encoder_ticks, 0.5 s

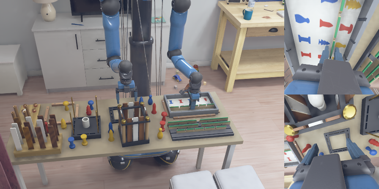R joints -10 -2 122 0 -114 10, 417 -157 162, 10 2 -99, 0 -100 -2, 94. L joints 11 -11 107 0 -97 78, 364 273 33, 0 0 -100, 100 0 0, 21. Torso joints 736. Base. Camera 1804 -274 1226, -80 12 -59, 14 99 1
1934,2028,3434,2046,749,2161,94,2178,1928,3267,2047,949,2940,21,736,0,0,2048

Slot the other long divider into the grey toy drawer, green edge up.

1934,2029,3433,2046,749,2161,94,2171,1959,3318,2047,867,2947,21,736,0,0,2048
